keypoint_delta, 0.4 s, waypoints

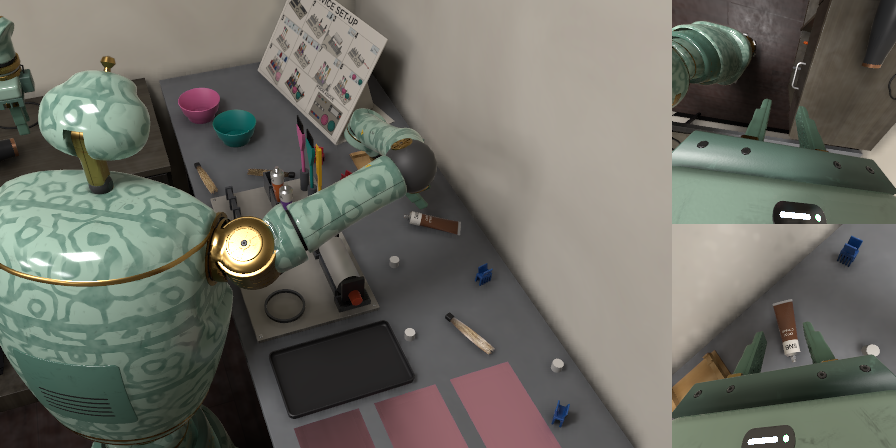R 198 1073 1181, 63 76 -12, -19 0 -98, 52. L -647 897 1205, 0 100 0, -31 0 95, 36. Base. Camera 1160, 0 70 71, 100 0 0

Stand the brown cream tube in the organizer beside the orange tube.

R502574498499501503502501502 L500500500 B500500500
